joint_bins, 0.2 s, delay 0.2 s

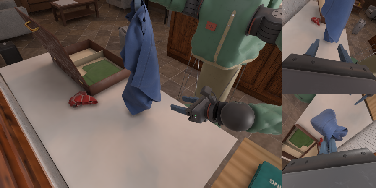R joints 111 37 -80 101 113 -103 -80, 703 -85 559, 0 9 -100, 49 87 8, 5. L joints 73 62 -77 112 137 -48 -64, 711 166 272, 0 -91 -41, -100 1 0, 61. Torso joints 684. Base. Camera 1146 394 736, -52 -53 -67, -72 69 1

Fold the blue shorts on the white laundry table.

129 127 127 128 127 127 103 0 125 128 130 128 132 130 125 141 128 128 128 128
